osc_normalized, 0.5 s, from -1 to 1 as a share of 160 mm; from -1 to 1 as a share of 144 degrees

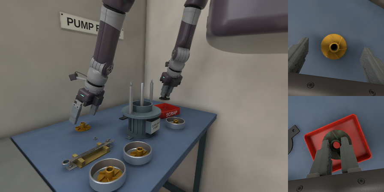R 422 -244 110, 39 -21 -90, -47 -88 0, 20. L 580 137 57, 41 12 -90, 27 -96 -1, 94. Base. Camera 56 447 276, 58 -79 -23, -80 -60 3

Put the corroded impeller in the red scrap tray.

[-0.004, -0.019, -0.134, 0.001, -0.001, -0.007, 0.84, 0.004, 0.000, 0.005, 0.002, -0.002, -0.002, -1.00, 0.000, 0.000, 0.000]
